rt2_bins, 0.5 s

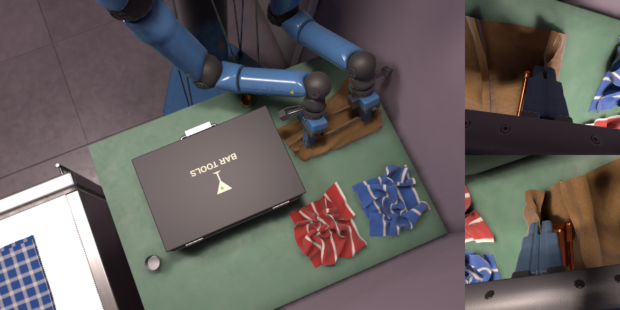R 445 134 50, 44 -15 -89, -90 -1 -44, 3. L 436 332 51, 44 13 -89, 90 1 44, 2. Base. Camera 674 -210 1339, -21 8 -97, 37 93 0

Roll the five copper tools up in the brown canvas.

0 127 128 128 128 128 128 219 127 128 128 128 128 128 219 128 128 128
